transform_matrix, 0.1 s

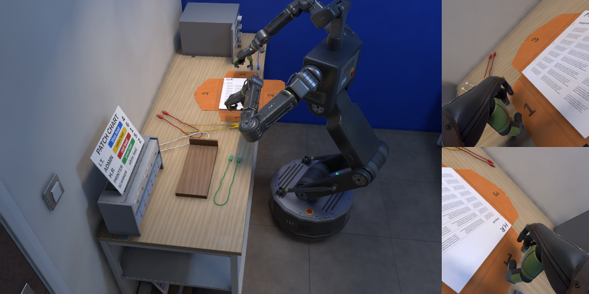R 577 -76 58, 5 3 -100, 76 65 6, 28, tips 16 18 106, 16 77 108, 6 44 74, -10 40 66, -21 39 60. L 380 268 51, -3 -2 -100, -94 -35 4, 27, tips 16 -18 107, 17 -76 108, 6 -44 74, -10 -40 66, -21 -39 60. Base. Camera -576 1599 1351, 45 -56 -69, -80 -60 -4
right matrix: -0.647 0.760 0.050 0.577 0.762 0.647 0.030 -0.076 -0.010 0.058 -0.998 0.058; gripper: 0.028; thumb: 0.016 0.018 0.106; index: 0.016 0.077 0.108; middle: 0.006 0.044 0.074; ring: -0.010 0.040 0.066; little: -0.021 0.039 0.060
left matrix: 0.353 -0.935 -0.030 0.380 -0.936 -0.352 -0.020 0.268 0.008 0.035 -0.999 0.051; gripper: 0.027; thumb: 0.016 -0.018 0.107; index: 0.017 -0.076 0.108; middle: 0.006 -0.044 0.074; ring: -0.010 -0.040 0.066; little: -0.021 -0.039 0.060
base: 0.000 0.000 0.000

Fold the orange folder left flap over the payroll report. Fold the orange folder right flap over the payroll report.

right matrix: -0.654 0.756 -0.014 0.597 0.756 0.654 -0.010 -0.087 0.001 -0.017 -1.000 0.052; thumb: 0.016 0.017 0.106
left matrix: 0.369 -0.928 -0.040 0.381 -0.929 -0.369 -0.023 0.269 0.007 0.045 -0.999 0.049; gripper: 0.028; thumb: 0.016 -0.018 0.106; index: 0.017 -0.077 0.108; ring: -0.010 -0.041 0.066
